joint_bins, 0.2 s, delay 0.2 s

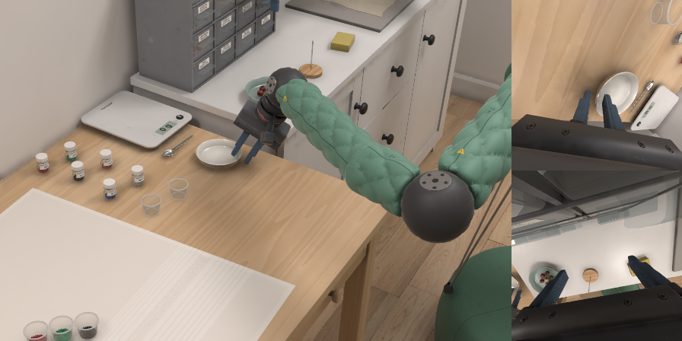R joints 92 14 -82 89 91 -98 75, 775 131 960, 0 0 -100, 0 -100 0, 110. L joints 8 83 -18 123 57 -69 -35, 642 548 775, 44 12 -89, 86 23 45, 22. Torso joints 529. Camera -172 1881 1856, 41 -70 -58, -85 -52 3

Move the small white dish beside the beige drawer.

128 128 128 128 128 128 128 255 128 128 128 128 129 128 128 0 128
